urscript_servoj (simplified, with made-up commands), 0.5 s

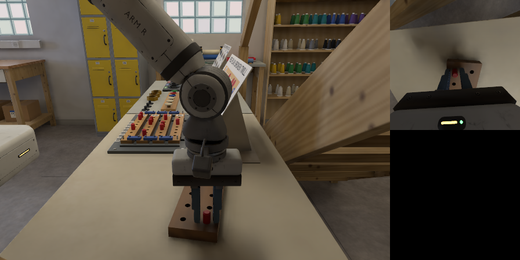R joints 12 46 90 1 43 78, 648 -118 39, 1 1 -100, -100 0 -1, 22. Torso joints 536. Camera 636 -512 348, -2 94 -35, 100 2 -1
servoj([0.2015, 0.8099, 1.5711, 0.0104, 0.7555, 1.3652])
rq_move(203)
set_torso([0.536])

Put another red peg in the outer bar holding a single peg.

servoj([0.2013, 0.8122, 1.5711, 0.0104, 0.7528, 1.3654])
rq_move(254)
